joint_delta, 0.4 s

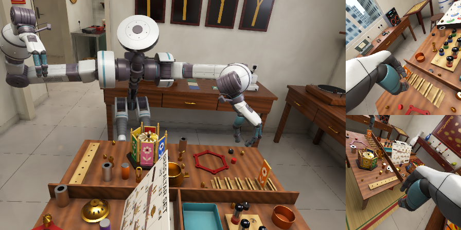R joints 8 80 83 125 108 -103 13, 422 -477 1154, 0 0 -100, 94 34 0, 24, tips 21 35 153, 30 80 155, 6 81 154. L joints 140 49 -93 90 63 -96 87, 876 355 988, -1 -3 -100, -65 -76 3, 20, tips 21 -38 153, 30 -78 154, 6 -79 154. Torso joints 270. Base. Camera 1542 -189 1475, -85 28 -44, 27 96 8

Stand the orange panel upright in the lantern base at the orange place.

R499499499501500501500500t501499500i500500500m500500500 L475445476303469464580499t500500500i500500500 B500500500
